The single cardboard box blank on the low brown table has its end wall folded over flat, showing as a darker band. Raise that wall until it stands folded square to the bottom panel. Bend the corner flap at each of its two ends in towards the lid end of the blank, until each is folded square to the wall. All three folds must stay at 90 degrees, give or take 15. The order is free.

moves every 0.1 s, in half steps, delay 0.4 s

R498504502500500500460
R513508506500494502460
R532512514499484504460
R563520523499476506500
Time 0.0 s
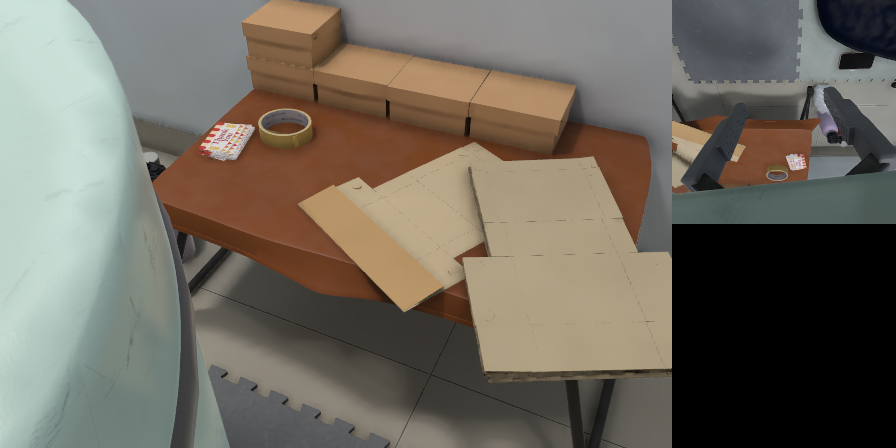C541 R417593380500600500404500529080e417442370

R592528533499472506460
R611536538499470508480
R621538540499468508500
R626540543499468508500
R627540541499468508500
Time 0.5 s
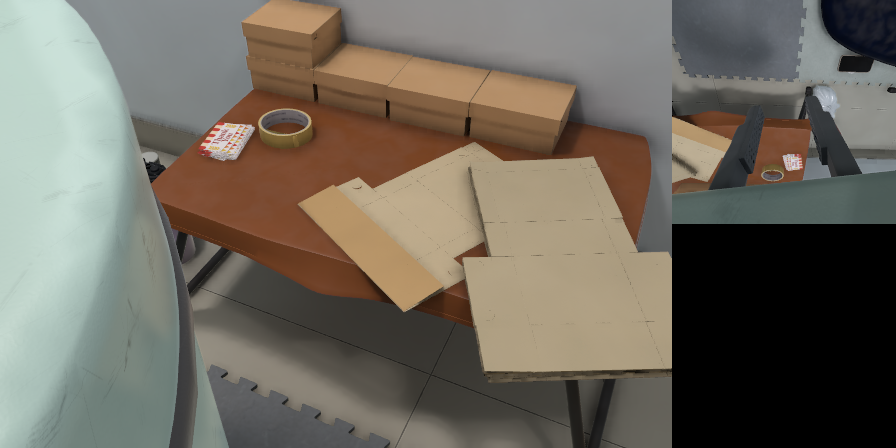C541 R422594382498600500402498521040e422443372

R628542543499470508500
R627544541499470508500
R627546541499470508500
R627548541499468508500
R625550541499468508500
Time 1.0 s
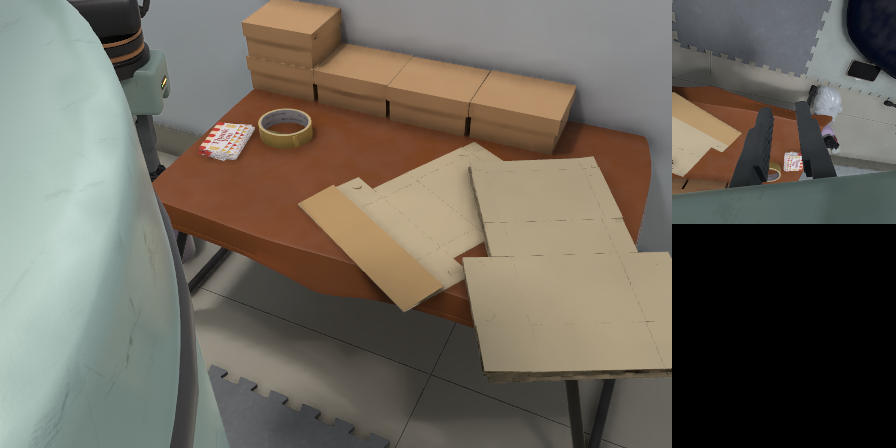C541 R446601390493600498400493500021e451450377

R625552541499468508500
R623556538499468506500
R623560538501470506500
R619566538501470508500
R615572537499470508500
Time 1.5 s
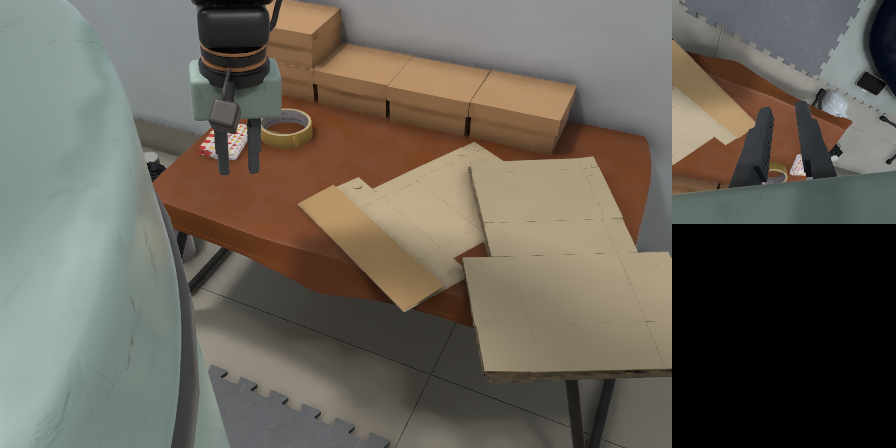C541 R470609397488599495403487480021e482462373

R609582536499468508500
R600592532499468506500
R581594525501474506500
R556590516499482504500
R531570510
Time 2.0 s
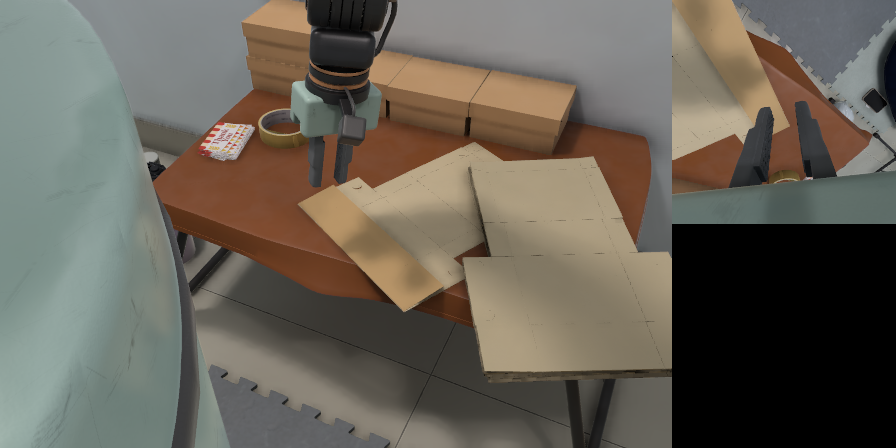C541 R493621405485598491410482460021e502481363

R513544506500496500500
hold
hold
hold
hold
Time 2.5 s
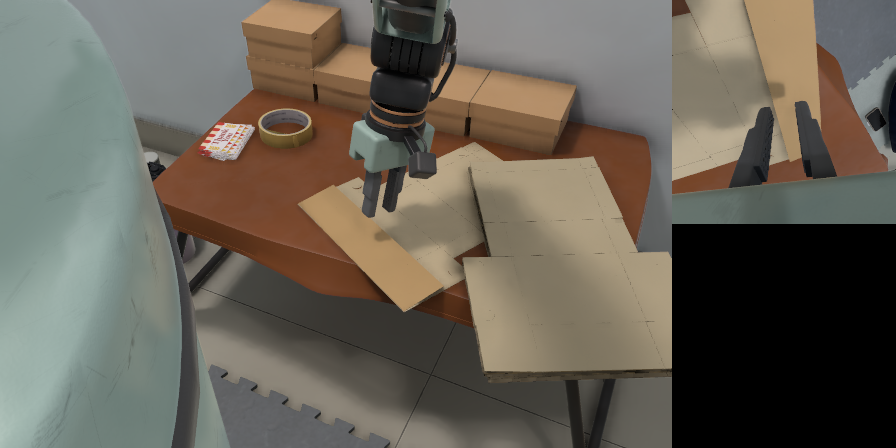C541 R506636408482598488418479448021e501509355

hold
hold
R501508506
R501510506
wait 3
R502522502
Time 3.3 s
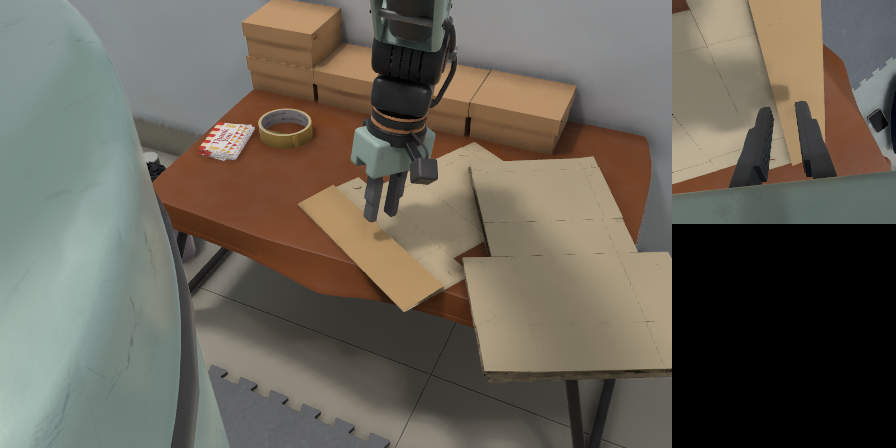C541 R506637408483598489418479447021e499512355

R502538498
R499544496
R496540497
R492528497
R489520496
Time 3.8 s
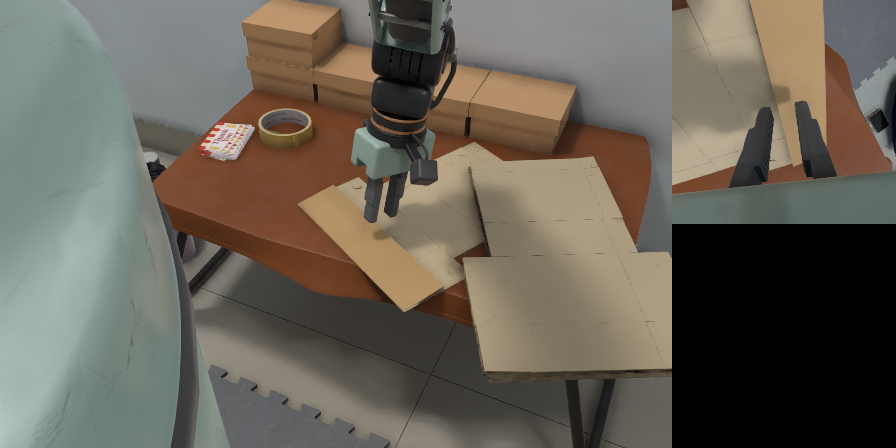C541 R506638409483598489418479447021e498513354

R491518496
R494518501
R497518504
hold
hold
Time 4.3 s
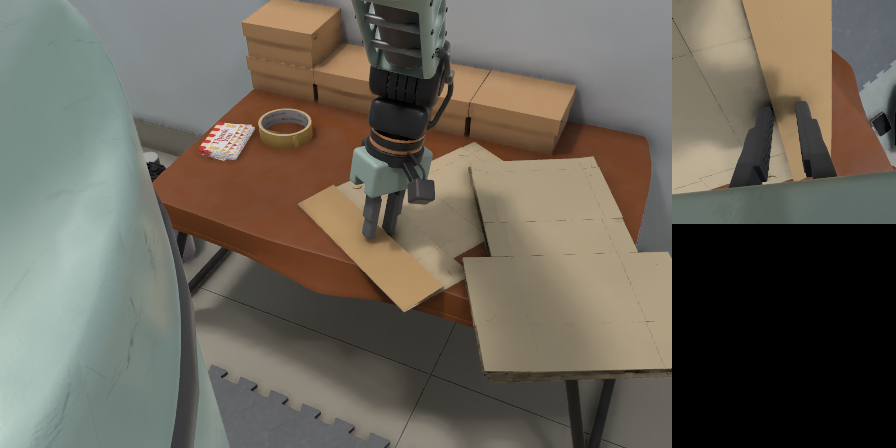C541 R505644407483598489418479447021e494520353

hold
hold
R497510504500500500480
hold
hold
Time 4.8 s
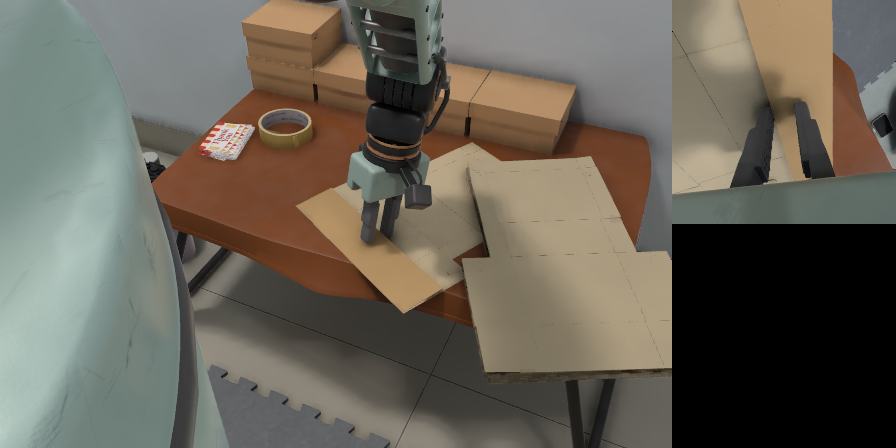C541 R505645407483598489417480447020e494521353

hold
hold
hold
hold
hold
R503486496503500496510
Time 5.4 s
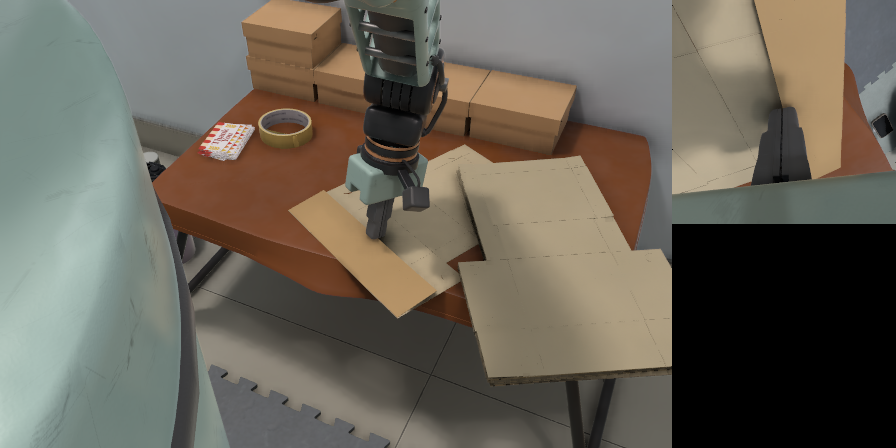C541 R504646407483598489417480447000e494521353

R504468487505500493540
R506460468509498483540
R504466452514498478540
R503480440517498473540
R502492433519498471539
R502504441517498471500
R504512456517498473500
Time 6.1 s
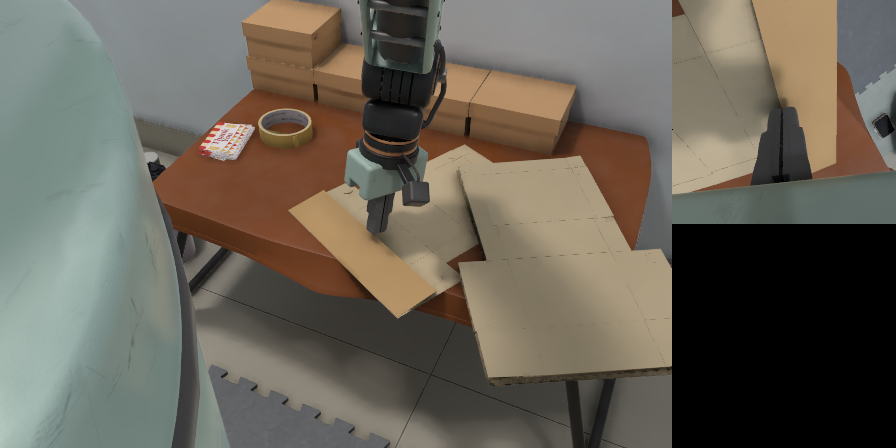C541 R505642405487599492417484447005e500510355

R506518477514498480500
R507522493
R506524501503500494500
R504524503
hold
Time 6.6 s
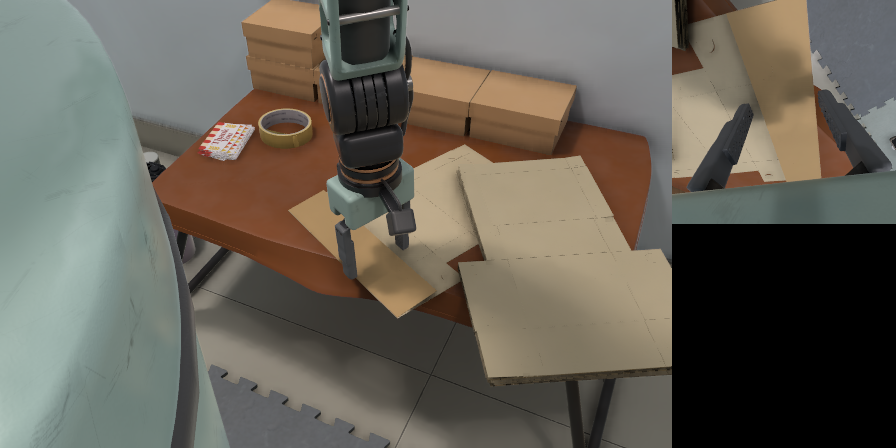C541 R506640394506600504417507445067e492492366

R500512502
hold
R500506502500500500489
hold
hold
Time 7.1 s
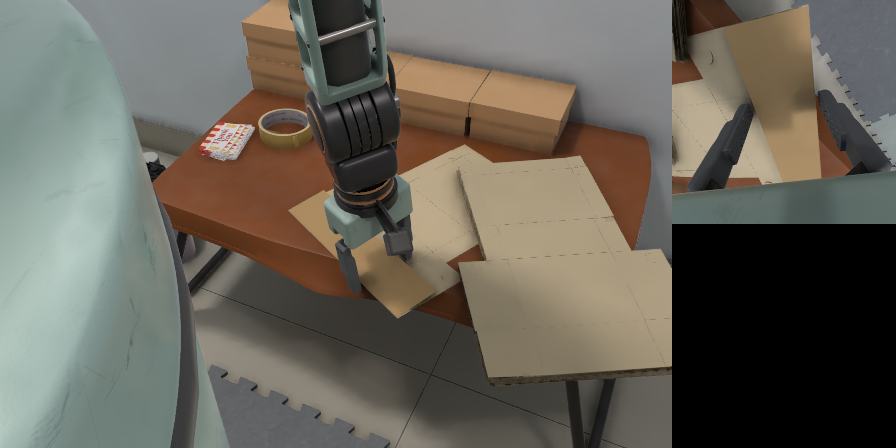C541 R507643393511599508418513445067e485494369

hold
hold
hold
hold
R500504500500500500496
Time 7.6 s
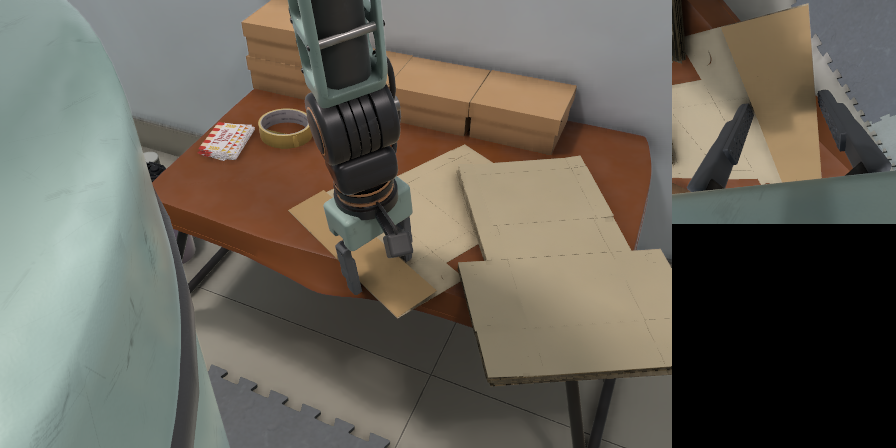C541 R507643393511599508418513445062e485495369

hold
hold
hold
hold
hold
R498502500
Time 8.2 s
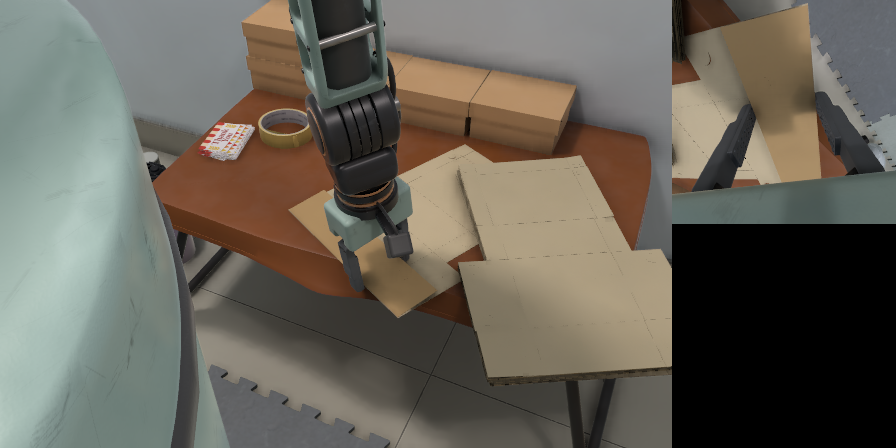C541 R507644393511599508418514445059e485495369

hold
hold
hold
R500504500503500492500
R502502500509500485500
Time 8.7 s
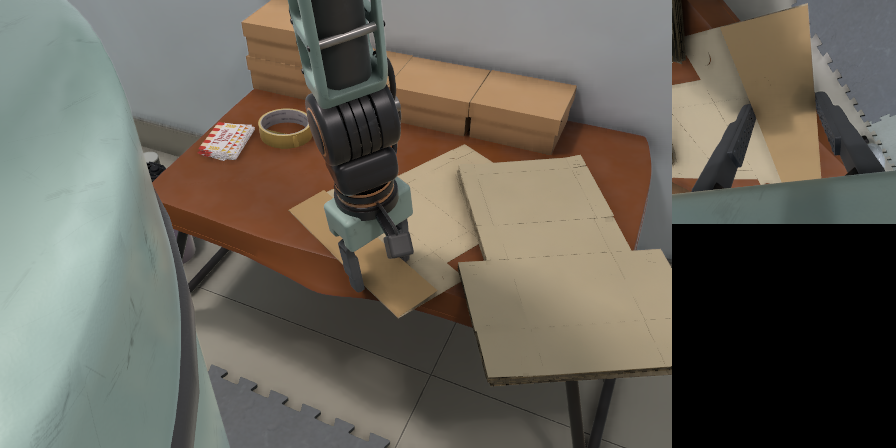C541 R507643393511599508418514445059e485495369

R506498503514502476500
R509494506520502469500
R515490509523502461500
R516488511526500458500
R516488513523500461500
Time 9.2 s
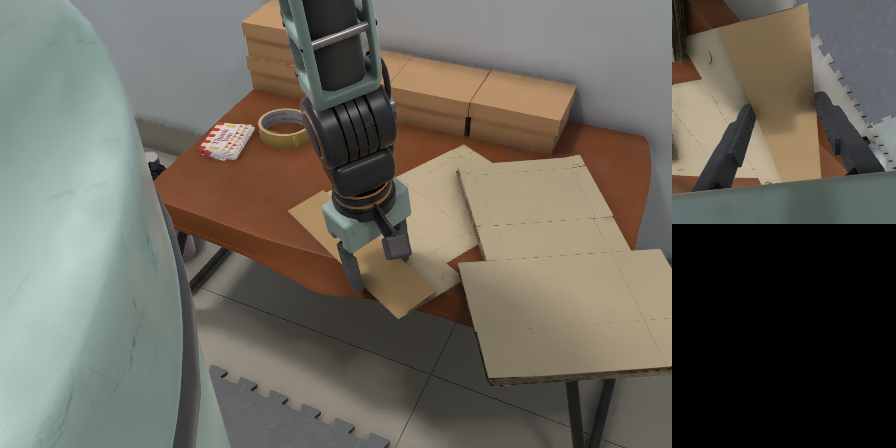C541 R507643393514599510418517445059e480495371

R514488515520498467510
R510492514514498478509
hold
hold
hold
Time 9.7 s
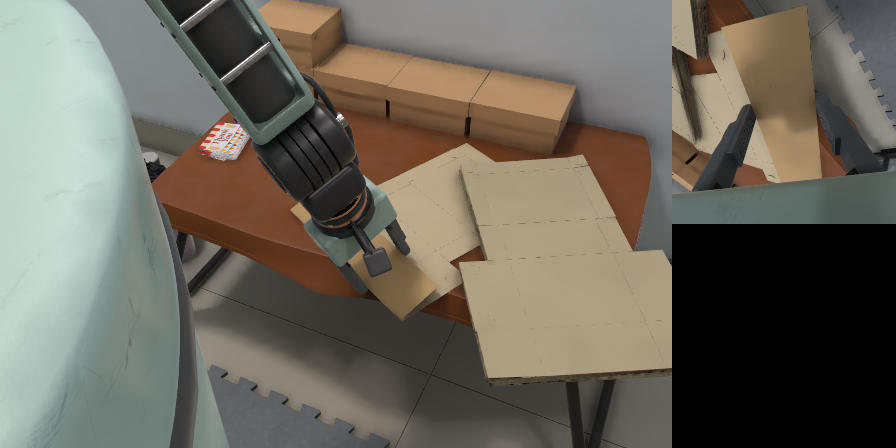C541 R508641393535591522424541450059e442505373

hold
hold
hold
hold
hold
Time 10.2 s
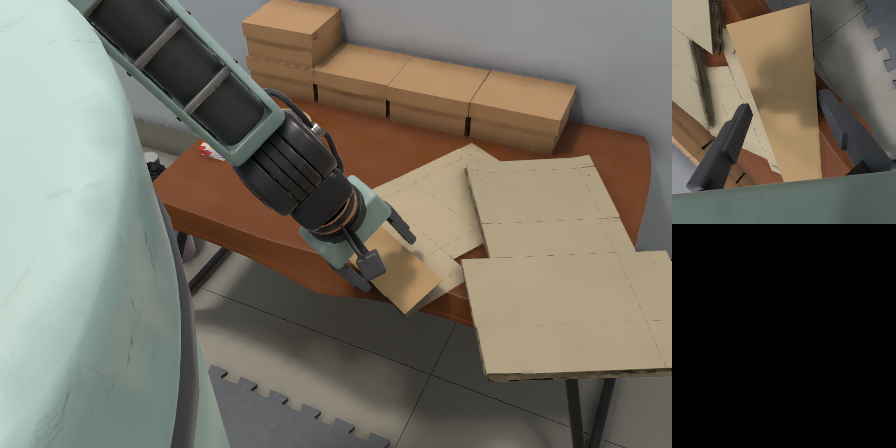C541 R509640395543586528429551452069e431511369

R494498497492500513500
R489494496483500527472
R483490513477500537500
R478492535475500538500
R476494557475500536500
R479496571478500535500
R484496580478498533500
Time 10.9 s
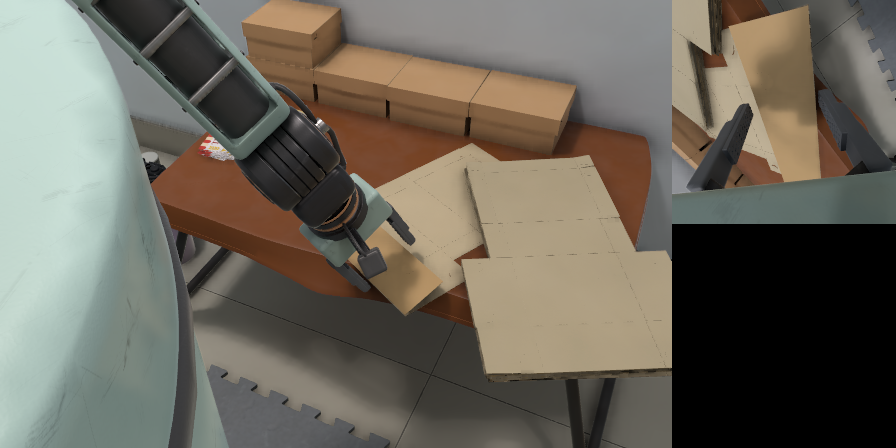C541 R509640394539589525426546451068e436507371

R484502578480498535500e707512423
R484510568477500537500
R483520548480500535500
R483526525482500531500
R488524510488500522500
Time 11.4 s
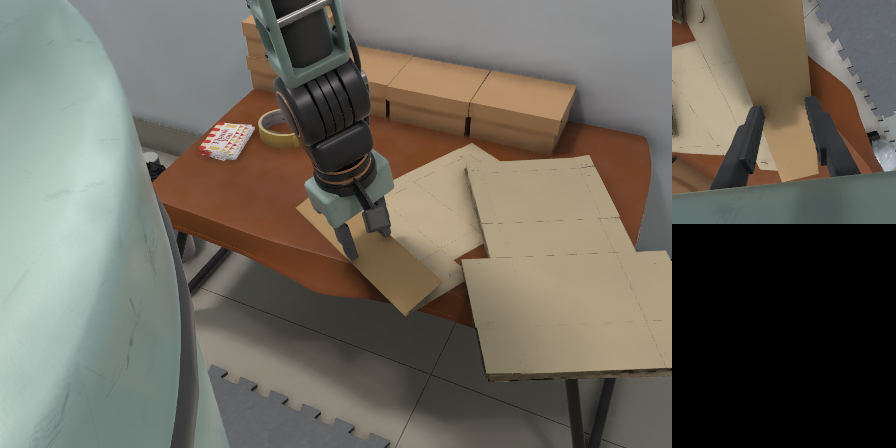C541 R503639401516598509418519446040e476493372

hold
R498512502
hold
hold
hold
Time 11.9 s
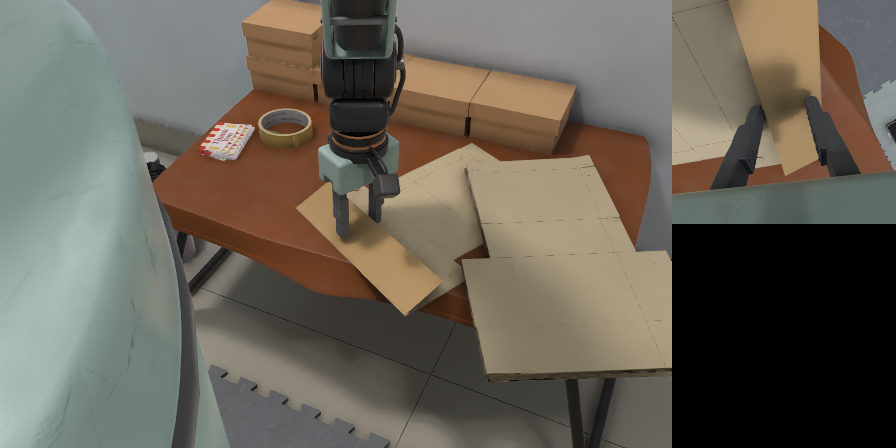C541 R500642410495600496417494444040e494507360

hold
hold
hold
R499506504
hold
hold
R501506504
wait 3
R499504504500500500460
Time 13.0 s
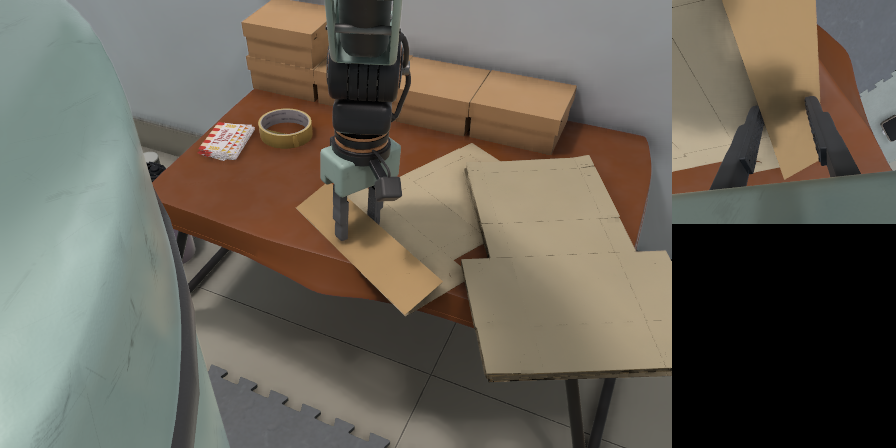C541 R500643410493600495417492444040e494509359

hold
hold
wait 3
R502510502
hold
hold
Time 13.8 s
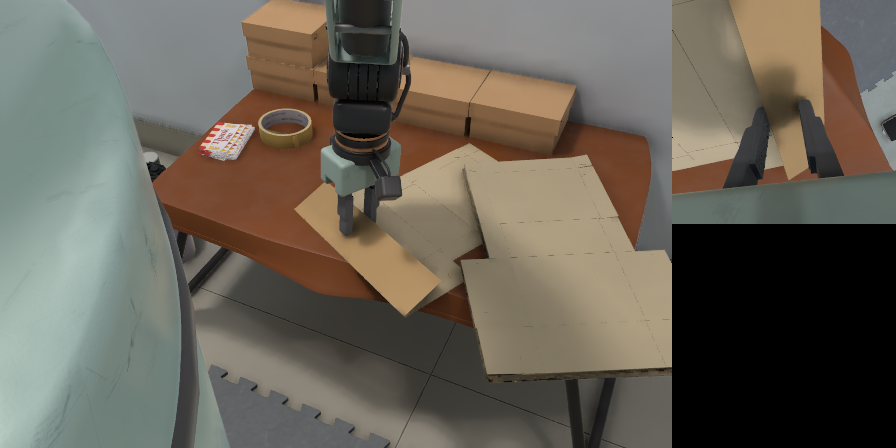C541 R500642410493600495417492444024e494509359

hold
R498502500495502505500
R492492497492502511500
R485484493489502514500
R481482491490500512500
R478484488495500505500
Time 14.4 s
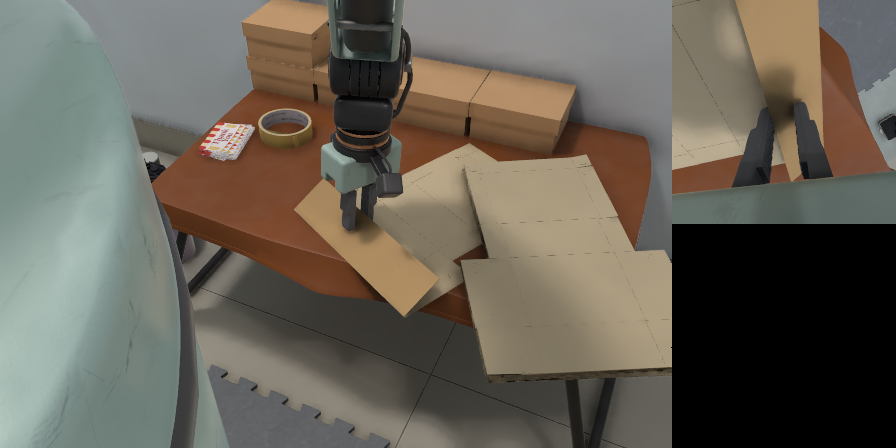C541 R500642410492600495418490444018e494509359

R478486488501500496500
R478492488511500482500
R482496489520500469500
R484500487525500460500
R490504490528500456518
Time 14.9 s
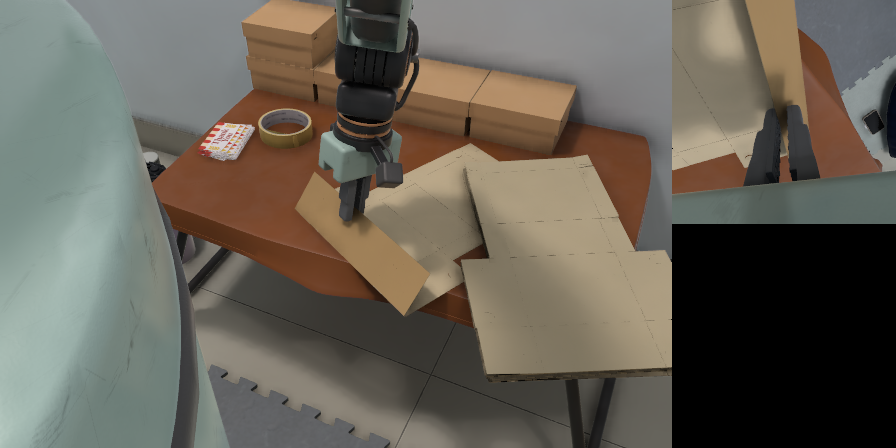C541 R497638408484598489419481445006e497508358

R493504493520500467500
hold
R500504498505500493500
hold
R500504502
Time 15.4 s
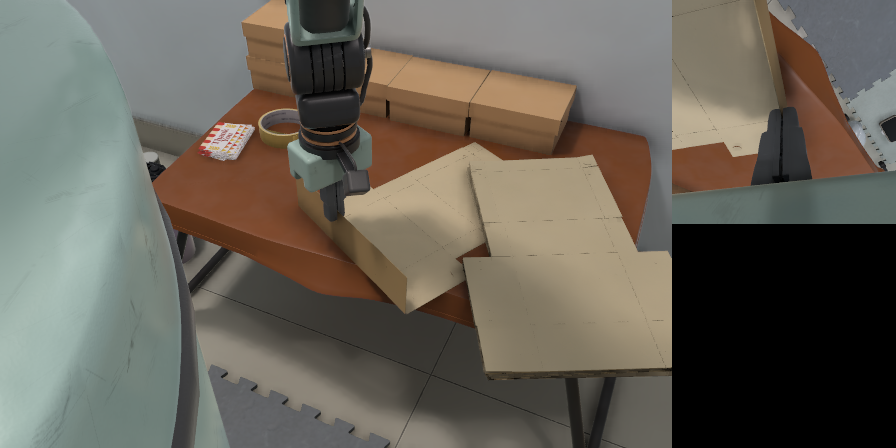C541 R493636406502600501417503444000e487492368

hold
hold
hold
hold
R485510528498500502500
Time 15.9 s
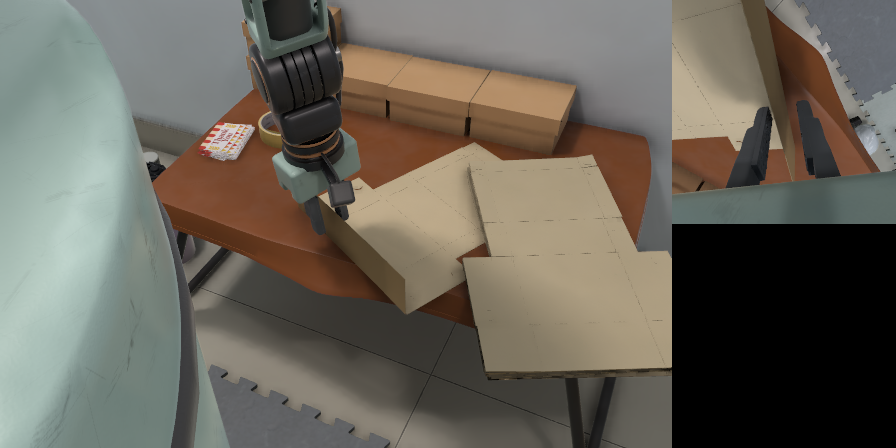C541 R492636405510599507417512445024e477490373

R470518554495502505500
R459534570494502509500e543548473
R461550570494502509500e539574466
R474556554495502507500
R485554536
R495540519
hold
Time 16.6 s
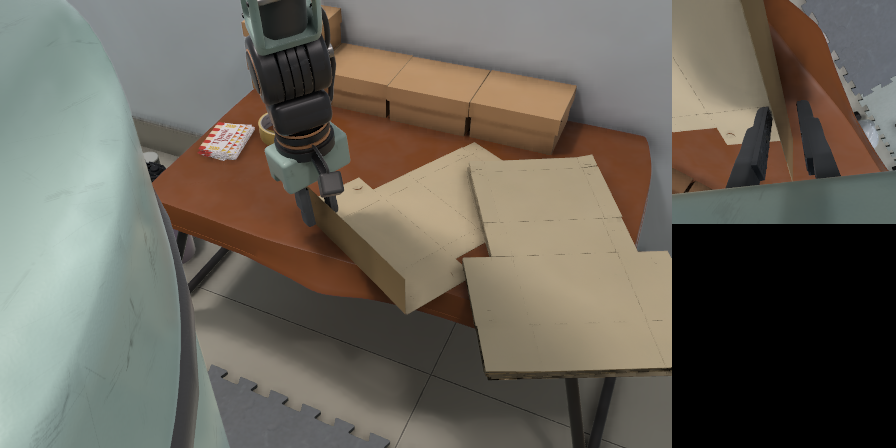C541 R488639412507600505417509445024e478494371

R499514506
R499510504500500500477
hold
hold
R501510504
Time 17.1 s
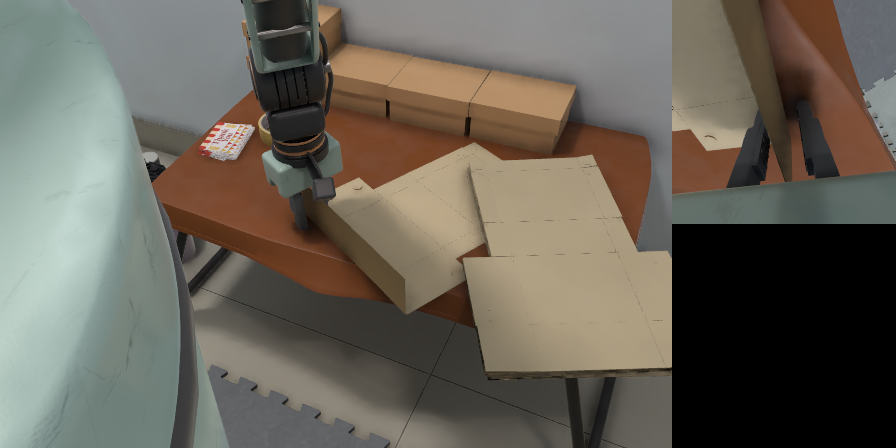C541 R485646418505600503416506446024e479510366

hold
hold
R501506506500504500500
R503508507502516500500
R505508507504532503500
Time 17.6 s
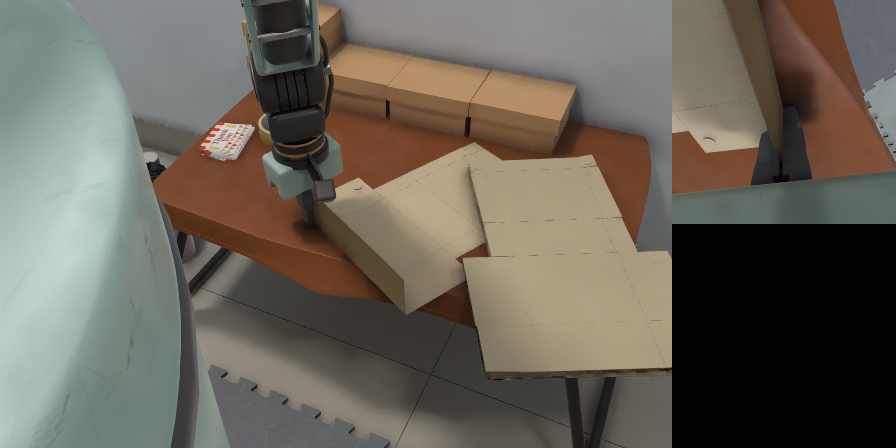C541 R485646417505600503416505446000e479510365

R506508509504544503500
R507508507504546503500
R505510507504536503500
hold
hold
